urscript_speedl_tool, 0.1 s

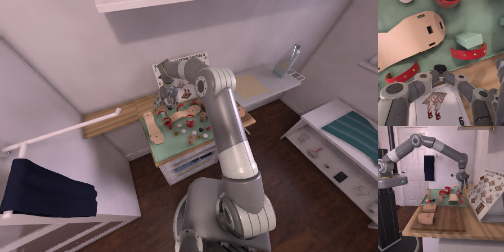R -136 689 653, -7 100 -1, -100 -7 -5, 3, tips 0 -15 175, 30 100 175, 0 12 178, -30 103 173. Camera 757, 0 82 57, 100 0 0

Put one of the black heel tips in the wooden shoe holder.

speedl(in_tool([-0.030, -0.170, -0.123, 0.08, 0.01, 0.65]), a=5)
rq_move(255)
set_thumb([0.000, 0.000, 0.000])
set_index([0.000, 0.000, 0.000])
set_middle([0.000, 0.000, 0.000])
set_ring([0.000, 0.000, 0.000])
